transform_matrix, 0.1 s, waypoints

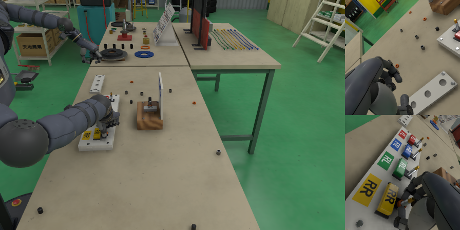R 444 -81 26, 1 5 -100, 18 98 5, 5, tips 17 32 107, 18 59 108, 7 45 63, -11 43 56, -22 42 50. L 401 420 123, 5 -1 -100, -96 26 -6, 14, tips 18 -26 106, 18 -67 108, 6 -44 74, -10 -40 66, -21 -39 59. Base. Camera 475 -925 621, 22 82 -52, 97 -24 3
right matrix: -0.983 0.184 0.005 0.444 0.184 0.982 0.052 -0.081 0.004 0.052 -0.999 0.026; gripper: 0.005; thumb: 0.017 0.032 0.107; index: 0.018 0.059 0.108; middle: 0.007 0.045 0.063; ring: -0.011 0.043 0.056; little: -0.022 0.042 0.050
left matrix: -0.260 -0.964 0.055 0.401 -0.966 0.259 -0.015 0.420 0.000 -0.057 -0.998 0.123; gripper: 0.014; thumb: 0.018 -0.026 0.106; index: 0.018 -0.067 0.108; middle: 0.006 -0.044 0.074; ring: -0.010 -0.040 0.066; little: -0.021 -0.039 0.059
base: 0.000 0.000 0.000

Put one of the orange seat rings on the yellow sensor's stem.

right matrix: -0.981 0.192 0.012 0.444 0.193 0.980 0.045 -0.082 -0.003 0.047 -0.999 0.033; gripper: 0.014; thumb: 0.017 0.025 0.108; index: 0.017 0.067 0.109; middle: 0.007 0.045 0.064; ring: -0.011 0.043 0.057
left matrix: -0.451 -0.891 0.049 0.476 -0.892 0.450 -0.027 0.424 0.001 -0.056 -0.998 0.123; gripper: 0.017; thumb: 0.017 -0.024 0.106; index: 0.017 -0.069 0.108
base: 0.001 0.000 0.000
